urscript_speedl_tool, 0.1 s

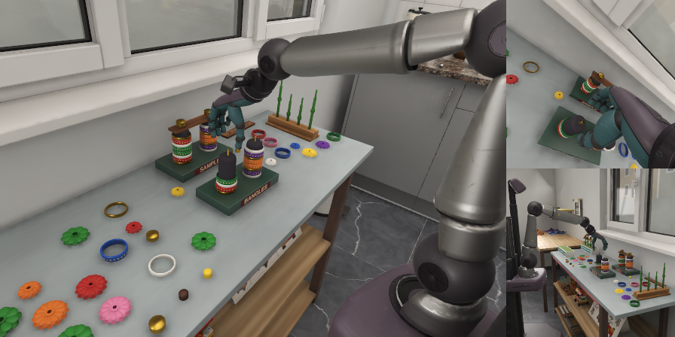R -35 353 699, 0 100 0, -74 0 67, 64, tips 15 7 124, 21 86 125, 4 86 125, -12 87 122, -27 89 109. Base. Camera 536, 4 53 85, 100 -8 0

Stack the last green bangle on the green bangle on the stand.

speedl(in_tool([0.014, -0.005, -0.003, 0.00, 0.00, 0.00]), a=5)
rq_move(85)
set_thumb([0.000, 0.000, 0.000])
set_index([0.000, 0.000, 0.000])
set_middle([0.000, 0.000, 0.000])
set_ring([0.000, 0.000, 0.000])
set_little([0.000, 0.000, 0.000])
set_base([0.024, -0.038, 0.00])
